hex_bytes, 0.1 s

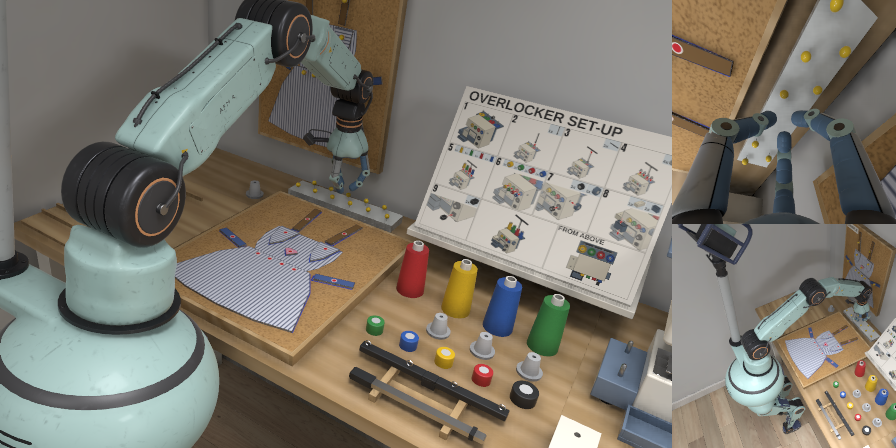R 79 621 1298, 4 100 7, 53 -8 85, 21, tips 0 -18 146, 16 9 146, -15 9 146. Base. Camera 668, 5 49 87, 100 -9 0

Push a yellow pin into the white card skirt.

80683780C800800800DB3800800800800800800800800800800800800
